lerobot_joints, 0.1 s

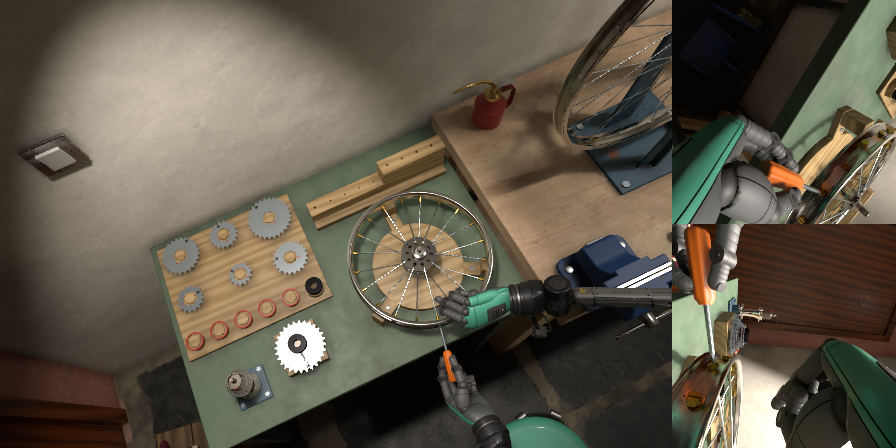R joints 57 48 -79 98 2 9 2, 554 -24 148, 83 36 -42, -25 92 31, 0, tips 21 44 80, 17 48 125, 6 44 75, -10 40 66, -23 39 60. L joints 7 28 -56 112 -39 -54 -132, 448 27 59, 91 -37 17, -27 -24 93, 11, tips 15 -32 124, 24 -58 125, 6 -58 125, -10 -43 56, -22 -42 50. Torso joints 331. Base. Camera 387 207 1181, 39 -13 -91, -54 -83 -11
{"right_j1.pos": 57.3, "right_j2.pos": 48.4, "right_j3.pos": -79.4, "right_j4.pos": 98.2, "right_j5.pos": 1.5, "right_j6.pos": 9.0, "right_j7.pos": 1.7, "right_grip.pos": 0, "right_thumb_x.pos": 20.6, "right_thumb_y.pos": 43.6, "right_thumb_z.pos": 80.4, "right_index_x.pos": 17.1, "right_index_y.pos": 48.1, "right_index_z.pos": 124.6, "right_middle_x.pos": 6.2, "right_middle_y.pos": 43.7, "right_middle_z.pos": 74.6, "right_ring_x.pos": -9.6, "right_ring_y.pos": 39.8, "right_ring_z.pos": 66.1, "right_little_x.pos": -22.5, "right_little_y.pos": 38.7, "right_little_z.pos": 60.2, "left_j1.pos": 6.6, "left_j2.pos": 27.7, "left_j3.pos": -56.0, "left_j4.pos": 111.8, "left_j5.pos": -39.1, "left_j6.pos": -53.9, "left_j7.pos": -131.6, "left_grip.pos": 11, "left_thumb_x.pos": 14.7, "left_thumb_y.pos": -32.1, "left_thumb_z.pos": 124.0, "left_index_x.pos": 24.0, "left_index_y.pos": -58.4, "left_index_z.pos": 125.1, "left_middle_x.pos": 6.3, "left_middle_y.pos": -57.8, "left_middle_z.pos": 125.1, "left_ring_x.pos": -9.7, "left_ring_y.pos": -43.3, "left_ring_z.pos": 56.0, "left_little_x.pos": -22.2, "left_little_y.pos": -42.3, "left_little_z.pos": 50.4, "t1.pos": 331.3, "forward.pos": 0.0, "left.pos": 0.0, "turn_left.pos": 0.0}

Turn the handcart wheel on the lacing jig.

{"right_j1.pos": 57.3, "right_j2.pos": 48.4, "right_j3.pos": -79.4, "right_j4.pos": 98.2, "right_j5.pos": 1.5, "right_j6.pos": 9.0, "right_j7.pos": 1.7, "right_grip.pos": 0, "right_thumb_x.pos": 20.6, "right_thumb_y.pos": 43.7, "right_thumb_z.pos": 79.9, "right_index_x.pos": 17.3, "right_index_y.pos": 48.1, "right_index_z.pos": 124.3, "right_middle_x.pos": 6.2, "right_middle_y.pos": 43.7, "right_middle_z.pos": 74.5, "right_ring_x.pos": -9.7, "right_ring_y.pos": 40.0, "right_ring_z.pos": 66.7, "right_little_x.pos": -22.5, "right_little_y.pos": 38.7, "right_little_z.pos": 60.1, "left_j1.pos": 8.5, "left_j2.pos": 22.4, "left_j3.pos": -60.7, "left_j4.pos": 105.2, "left_j5.pos": -53.4, "left_j6.pos": -65.3, "left_j7.pos": -138.6, "left_grip.pos": 0, "left_thumb_x.pos": 17.2, "left_thumb_y.pos": -51.2, "left_thumb_z.pos": 117.7, "left_index_x.pos": 20.8, "left_index_y.pos": -45.2, "left_index_z.pos": 120.4, "left_middle_x.pos": 6.1, "left_middle_y.pos": -52.4, "left_middle_z.pos": 122.8, "left_ring_x.pos": -9.8, "left_ring_y.pos": -43.4, "left_ring_z.pos": 56.0, "left_little_x.pos": -21.9, "left_little_y.pos": -42.4, "left_little_z.pos": 50.4, "t1.pos": 331.3, "forward.pos": -0.1, "left.pos": 0.0, "turn_left.pos": 0.0}
